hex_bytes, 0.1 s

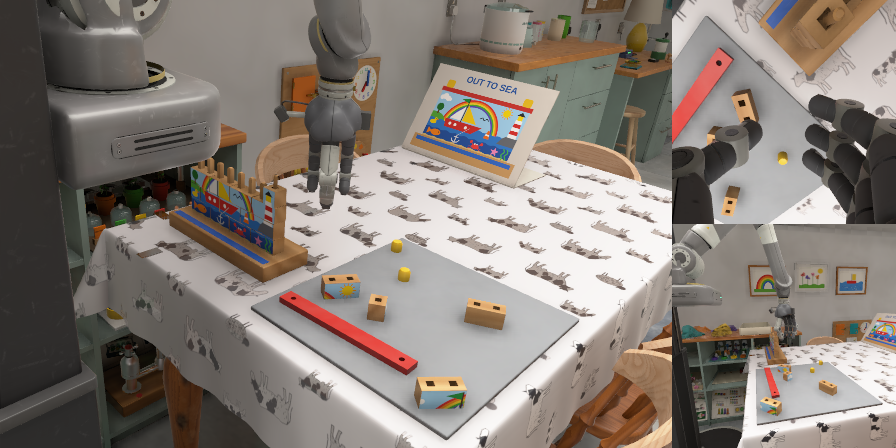R 18 420 1038, 0 100 3, 4 -3 100, 41, tips 0 -33 175, 30 31 178, 0 31 178, -30 31 178. Base. Camera 612, 3 43 90, 100 -8 0

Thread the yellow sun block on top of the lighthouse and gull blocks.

79971C8EB80780C729BAC800800800800800800800800800800800800800800800
